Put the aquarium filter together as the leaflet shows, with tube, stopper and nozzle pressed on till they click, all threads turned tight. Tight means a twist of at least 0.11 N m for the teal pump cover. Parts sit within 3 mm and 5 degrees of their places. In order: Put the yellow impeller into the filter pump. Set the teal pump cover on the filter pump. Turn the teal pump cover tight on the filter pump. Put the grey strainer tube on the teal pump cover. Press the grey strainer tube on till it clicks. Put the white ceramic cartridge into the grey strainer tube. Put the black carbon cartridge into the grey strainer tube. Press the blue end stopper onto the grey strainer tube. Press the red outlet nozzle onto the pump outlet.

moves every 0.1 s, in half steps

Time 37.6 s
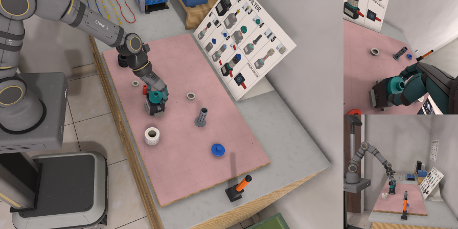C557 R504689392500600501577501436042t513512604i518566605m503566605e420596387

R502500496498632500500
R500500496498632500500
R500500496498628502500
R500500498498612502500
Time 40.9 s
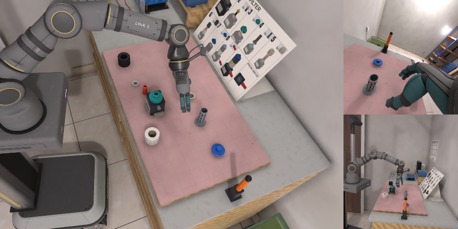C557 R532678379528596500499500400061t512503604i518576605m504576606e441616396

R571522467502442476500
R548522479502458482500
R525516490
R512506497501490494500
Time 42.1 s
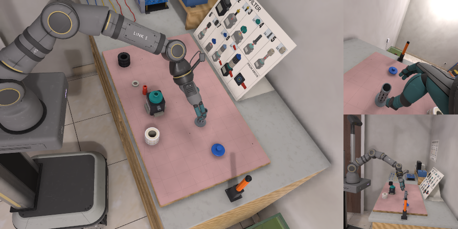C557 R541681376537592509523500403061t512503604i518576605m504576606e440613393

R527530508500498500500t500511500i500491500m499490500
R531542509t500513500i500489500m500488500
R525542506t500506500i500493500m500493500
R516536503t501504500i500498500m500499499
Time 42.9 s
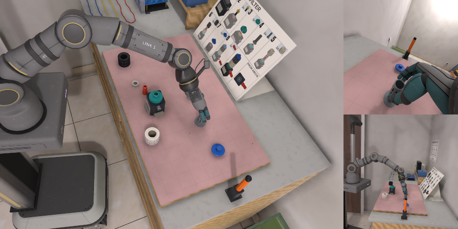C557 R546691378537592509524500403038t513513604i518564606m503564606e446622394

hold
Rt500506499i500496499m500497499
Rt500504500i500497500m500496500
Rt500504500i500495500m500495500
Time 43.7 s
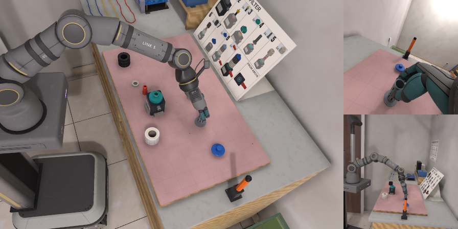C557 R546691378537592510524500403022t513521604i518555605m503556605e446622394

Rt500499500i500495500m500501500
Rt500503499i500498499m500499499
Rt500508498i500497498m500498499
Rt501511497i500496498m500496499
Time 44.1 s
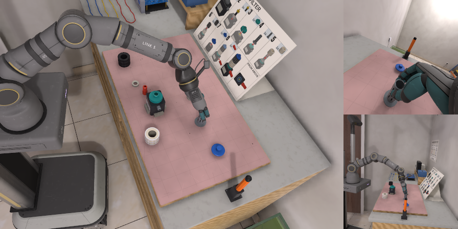C557 R546691378537592510524500403020t513522604i518553605m503555605e446622394

R500494498t501508498i500497499m500497499
R496472500500498500500i500496499
R488446503
R465420509498494502500t500507499
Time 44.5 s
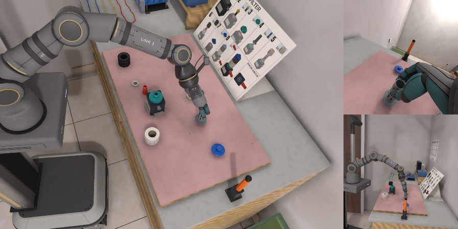C557 R545685379537592510525500403020t513522604i518554605m503555605e445620393

R439406518498492504500e435418492
R412406526498490504500t500508499i499495499e415406490
R396416532498490504500t500509498i499494499m500496499
R387430535498490504500t500510498
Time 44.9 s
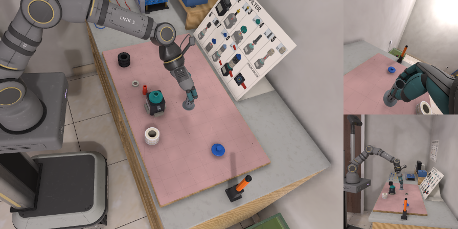C557 R533671383535593511530500405020t513522604i517554605m503555605e431605392

R381442537498490504500i500494498
R381460537499490506500
R385478535499490506500
R410502526
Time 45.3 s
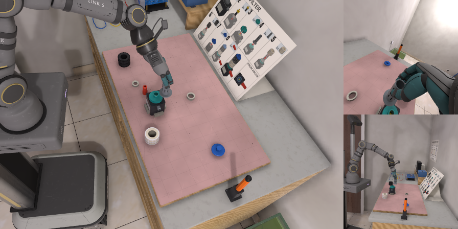C557 R509663390532594512537500407019t513522605i518553605m503555605e414593386

R439518518500494504500
R469520509
hold
hold
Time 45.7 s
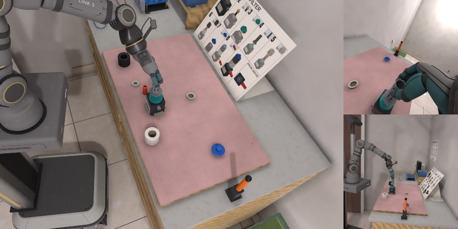C557 R503665392531594513539500408019t513522605i518553605m503555605e409591382

hold
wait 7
R502502498
hold
hold
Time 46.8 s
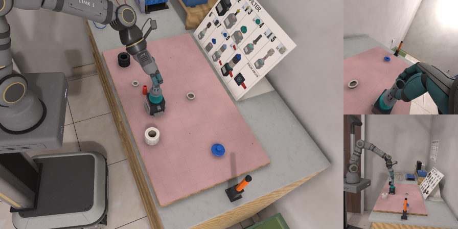C557 R504666392531594513539500408019t513522605i518553605m503555605e410591383

hold
R502510500
R504520500
R504532500502500500500
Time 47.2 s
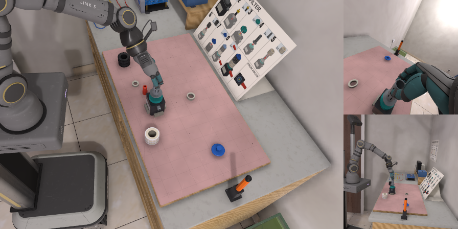C557 R504668392531594513539500408019t513522605i518553605m503555605e410591383

R502534498
R500524498
hold
hold
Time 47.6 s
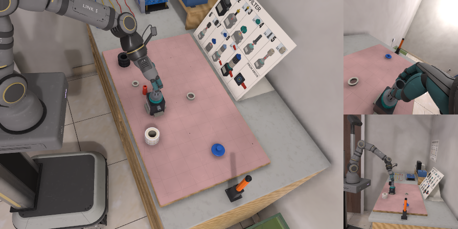C557 R504672392531594514539501408020t513522605i518553605m503555605e411592385

hold
Rt500505499i500497499m500498499
R502498498t500501500i500499500m500499500
Rt500499500i500501500m500501500
Rt500498500i500502500m500502500
Rt500498500i500503500m500503500
R502498500498500500500t500497500i500503500m500503500
R502492500495500511500t500496500i500506500m500505500
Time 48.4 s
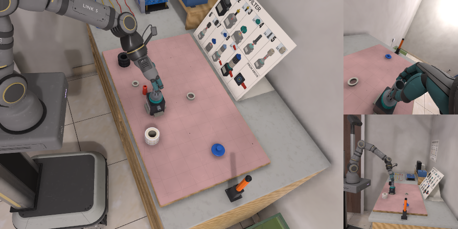C557 R504671392530594513539501408026t513519605i518557605m503558605e411592385

R504484502490500523500t500497500
R504476502485500532500t500499500
R504472502483500536500
R504472502485500536500
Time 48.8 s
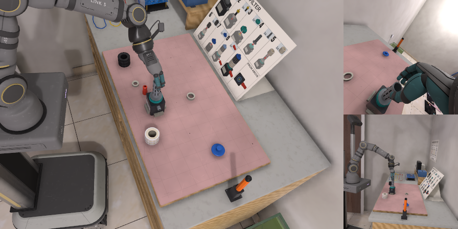C557 R504668392515599506538500408032t513517605i518561605m503562605e415594388

R504476502487500533500
R504484502492500523500
hold
hold
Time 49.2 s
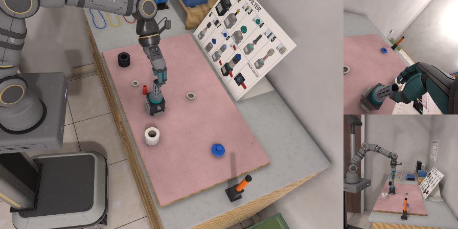C557 R504665392500600500538500408032t513517605i518561605m503562605e420597391

hold
Rt500504500i500498500m501497500
Rt500507500i500496500m501495500
Ri500496500m500495500
Rt500506500i500496500m500495500
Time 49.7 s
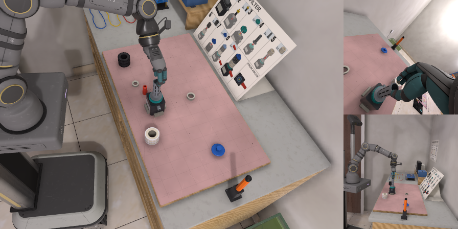C557 R504665392500600500538500408023t513522605i518558605m504558605e420597391

Rt500505500i500496500m500495500
Rt500505500i500496500m500495500
Rt500505500i500496500m500495500
Rt500505500i500496500m500495500
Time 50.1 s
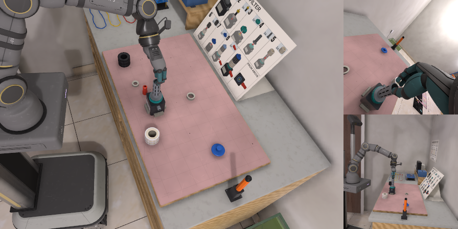C557 R504665392500600500538500408014t513527605i518554605m503553605e420597391

Ri500496500m500495500
Ri500496500m500497500
R500500498t500504499i500498500
R500504498t500500499i500497500
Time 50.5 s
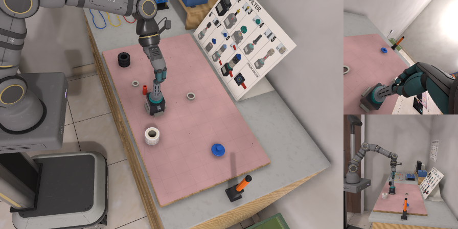C557 R504665392500600500538500408005t513531605i518549605m503548605e420597391

R498508496
R500512496t500498500
R500512498
R502512498
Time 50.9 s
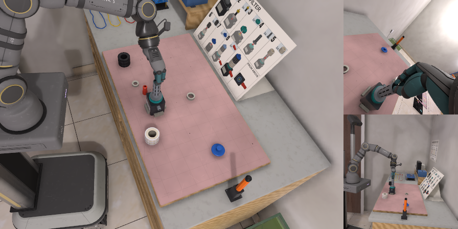C557 R504666392500600500538500408004t513531604i518547605m504548605e420597391

R500516500i500501500
R500522500500500500500
R500526502i500502501
R500530502
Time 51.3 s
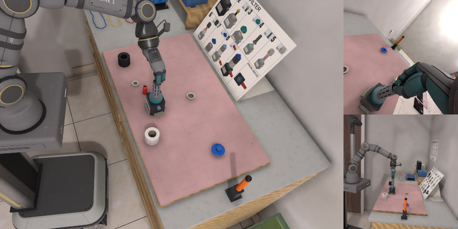C557 R504667392501600500538499408002t513531604i518545604m504546604e420597391

R504502500500500500500i500504502m500503502
R500500502500500502500i500505502m500504502
Ri500506502m500505502
Ri500505502m500504502
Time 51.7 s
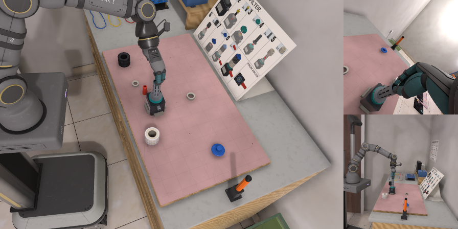C557 R504667392501600499538499408003t513531604i518547605m504547605e420597391

hold
R502504498
R502504498t500499501i500505501m500503501
R500490498t500493501i500511501m499509501
R500470498t500486500i500519500m499516500
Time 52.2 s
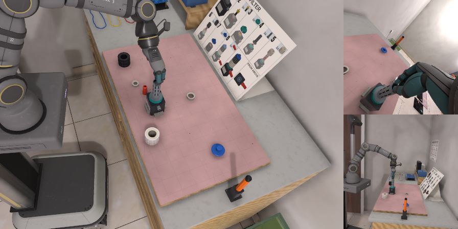C557 R504666392501600500538499408008t513530605i517551606m504550606e420597391

R496458480504506498500t500480500i500518499m500520499
R488462455505514491500t500481500i500515499m500517499
R478488418507524485500t500482499i500514499m501515499
R472522390506532479500t500483500i500515500m500514500
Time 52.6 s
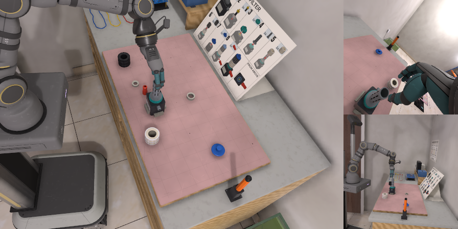C557 R502660385505600502532500405050t513509605i517571606m503572605e416594386

R469556378506536477500t500486500i500513500m500512500
R471584384504538476500
R475602402502538476500
R481616425502536476500
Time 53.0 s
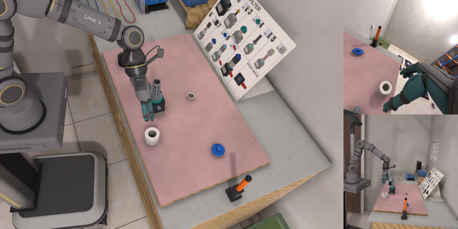C557 R498673365520598502510500400076t513495605i518584606m503583605e414592381

R489610451502532478500
R495592472500526482500
R499560486499516490500
R499530494499508494500
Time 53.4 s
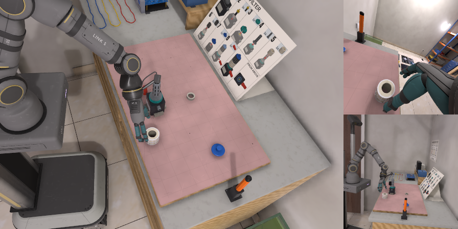C557 R497690359531595498493500400076t513495605i518584606m503584605e421597388

hold
hold
hold
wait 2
R514514501t500502500i500497500m500497500
